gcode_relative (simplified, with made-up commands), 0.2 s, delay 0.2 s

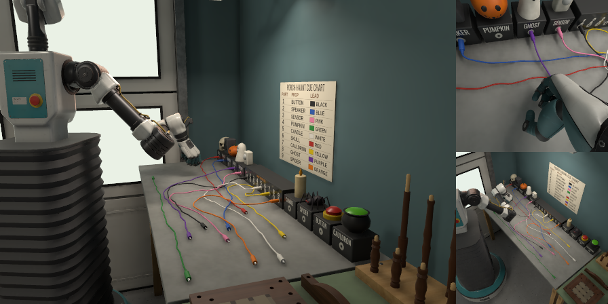R 393 -456 48, 40 27 -87, -29 -87 -40, 10, tips 17 29 106, 18 65 107, 6 44 74, -10 40 66, -22 39 60. Base. Camera -1209 -774 419, 98 8 -19, 8 -100 -2

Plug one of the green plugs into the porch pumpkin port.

G91 G1 X-1.8 Y3.2 Z2.8 A-0.2 B-0.1 C0.0 S10.1
M100 (base) -9.1 33.4 -4.0
